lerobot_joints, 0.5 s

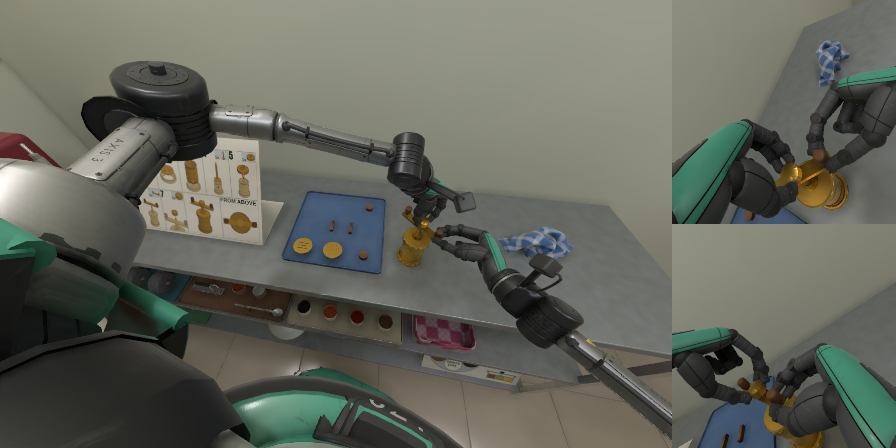R joints 21 55 -50 116 -16 -14 144, 476 -58 149, 24 92 -30, 97 -25 1, 11, tips 16 33 125, 24 58 125, 6 59 125, -10 43 55, -22 42 51. L joints 98 31 -106 104 59 -51 56, 502 -10 164, 0 1 -100, -86 50 0, 18, tips 14 -30 124, 24 -64 125, 5 -62 125, -10 -41 57, -22 -41 52. Torso joints 307. Base. Head 23 46. Camera 101 32 559, 59 27 -76, 39 -92 -2
{"right_j1.pos": 20.7, "right_j2.pos": 55.0, "right_j3.pos": -50.1, "right_j4.pos": 115.9, "right_j5.pos": -15.6, "right_j6.pos": -13.7, "right_j7.pos": 144.0, "right_grip.pos": 11, "right_thumb_x.pos": 15.6, "right_thumb_y.pos": 32.8, "right_thumb_z.pos": 124.7, "right_index_x.pos": 23.8, "right_index_y.pos": 58.2, "right_index_z.pos": 125.4, "right_middle_x.pos": 5.7, "right_middle_y.pos": 59.1, "right_middle_z.pos": 125.3, "right_ring_x.pos": -10.4, "right_ring_y.pos": 43.4, "right_ring_z.pos": 55.5, "right_little_x.pos": -22.0, "right_little_y.pos": 42.1, "right_little_z.pos": 50.5, "left_j1.pos": 97.6, "left_j2.pos": 31.1, "left_j3.pos": -105.7, "left_j4.pos": 103.7, "left_j5.pos": 58.8, "left_j6.pos": -51.3, "left_j7.pos": 56.2, "left_grip.pos": 18, "left_thumb_x.pos": 13.9, "left_thumb_y.pos": -30.4, "left_thumb_z.pos": 123.8, "left_index_x.pos": 24.2, "left_index_y.pos": -64.2, "left_index_z.pos": 125.1, "left_middle_x.pos": 5.4, "left_middle_y.pos": -61.8, "left_middle_z.pos": 124.7, "left_ring_x.pos": -10.1, "left_ring_y.pos": -40.7, "left_ring_z.pos": 57.1, "left_little_x.pos": -21.5, "left_little_y.pos": -40.9, "left_little_z.pos": 51.5, "t1.pos": 307.0, "forward.pos": 0.0, "left.pos": 0.0, "turn_left.pos": 0.0, "pan.pos": 23.0, "tilt.pos": 45.8}

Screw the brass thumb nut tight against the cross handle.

{"right_j1.pos": 20.7, "right_j2.pos": 54.9, "right_j3.pos": -50.2, "right_j4.pos": 115.7, "right_j5.pos": -15.5, "right_j6.pos": -13.6, "right_j7.pos": 144.0, "right_grip.pos": 0, "right_thumb_x.pos": 17.0, "right_thumb_y.pos": 47.8, "right_thumb_z.pos": 120.2, "right_index_x.pos": 22.5, "right_index_y.pos": 50.8, "right_index_z.pos": 122.9, "right_middle_x.pos": 5.3, "right_middle_y.pos": 52.3, "right_middle_z.pos": 122.3, "right_ring_x.pos": -10.6, "right_ring_y.pos": 43.7, "right_ring_z.pos": 55.3, "right_little_x.pos": -21.5, "right_little_y.pos": 42.1, "right_little_z.pos": 50.5, "left_j1.pos": 91.3, "left_j2.pos": 31.7, "left_j3.pos": -98.4, "left_j4.pos": 89.0, "left_j5.pos": 102.4, "left_j6.pos": -45.5, "left_j7.pos": -24.6, "left_grip.pos": 3, "left_thumb_x.pos": 17.8, "left_thumb_y.pos": -52.3, "left_thumb_z.pos": 116.8, "left_index_x.pos": 21.4, "left_index_y.pos": -52.1, "left_index_z.pos": 121.1, "left_middle_x.pos": 5.4, "left_middle_y.pos": -53.4, "left_middle_z.pos": 121.4, "left_ring_x.pos": -10.0, "left_ring_y.pos": -43.0, "left_ring_z.pos": 55.6, "left_little_x.pos": -21.0, "left_little_y.pos": -40.7, "left_little_z.pos": 51.6, "t1.pos": 307.2, "forward.pos": -0.1, "left.pos": -0.1, "turn_left.pos": 0.0, "pan.pos": 23.0, "tilt.pos": 45.8}
